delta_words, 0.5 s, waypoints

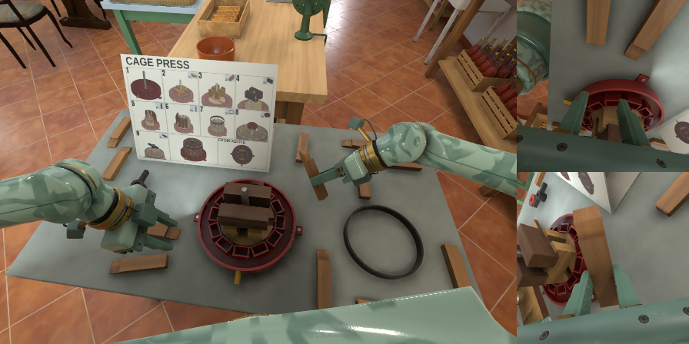R 152 492 328, -70 71 7, 56 48 67, 29. L -189 478 177, 40 91 3, -2 -2 100, 40. Base. Camera 591, 0 82 58, 100 0 0

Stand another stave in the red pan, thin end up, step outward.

R left 47 up 10 near 73 tipaway 31 ccw 15 tipleft 26 close 10 L left 90 down 59 near 32 ccw 5 tipright 8 close 1 B500500500
